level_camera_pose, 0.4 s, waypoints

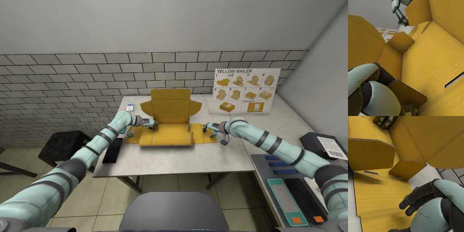R 198 573 371, -6 100 5, -64 -7 76, 33, tips 13 17 104, 18 62 106, 3 62 105. L -123 599 428, 22 96 17, -93 26 -25, 0, tips 11 -31 103, 17 -40 105, 4 -43 105. Base. Head 0 46. Camera 1465, 0 75 67, 100 0 0
R549643343494600505436493576033t500500500i500500500m500500500 L469650357522596517407526475000t500500500i500500500m500500500 B500500500 E500500

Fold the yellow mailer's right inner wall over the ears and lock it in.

R559644345499600500461500592033i499500500 L469652357522596517407525475000t503489497i500510496m500506496 E502498
